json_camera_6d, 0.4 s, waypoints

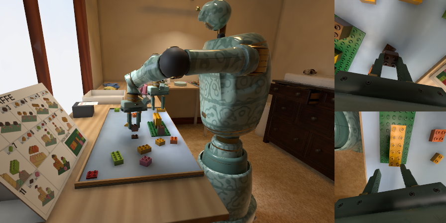R -53 -23 991, -3 96 29, -87 12 -47, 48. L -155 67 819, -6 97 24, -84 8 -54, 30. Base. Camera 377, 3 -95 -30
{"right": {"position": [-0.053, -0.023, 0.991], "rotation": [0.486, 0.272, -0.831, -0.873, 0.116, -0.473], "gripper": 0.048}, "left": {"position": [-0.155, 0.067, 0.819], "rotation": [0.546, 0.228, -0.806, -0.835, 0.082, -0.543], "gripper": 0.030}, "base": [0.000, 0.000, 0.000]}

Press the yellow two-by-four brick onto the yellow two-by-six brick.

{"right": {"position": [-0.051, -0.032, 1.045], "rotation": [0.718, 0.227, -0.658, -0.695, 0.195, -0.692], "gripper": 0.048}, "left": {"position": [-0.063, 0.040, 0.840], "rotation": [0.316, 0.205, -0.926, -0.945, -0.022, -0.328], "gripper": 0.000}, "base": [0.000, 0.000, 0.000]}
